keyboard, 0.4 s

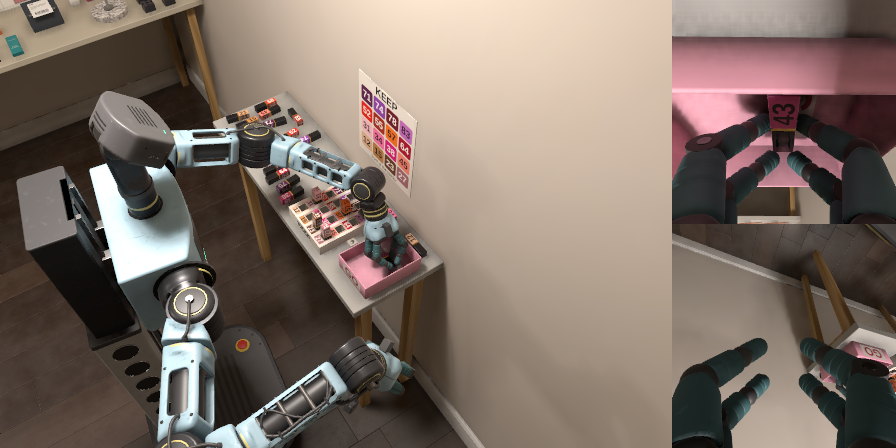R 60 1042 471, 28 88 37, -80 0 60, 27, tips 19 -22 131, 19 21 131, -19 21 131, -19 -21 131. L 89 1198 833, 24 89 -38, 85 0 53, 16, tips 19 16 131, 19 -17 131, -19 -12 130, -19 11 129. Base. Camera 1228, -3 78 62, 100 4 0

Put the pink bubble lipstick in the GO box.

L> z7 thumb 0 8 1 index 0 -10 3 middle 0 -5 1 ring 0 5 0
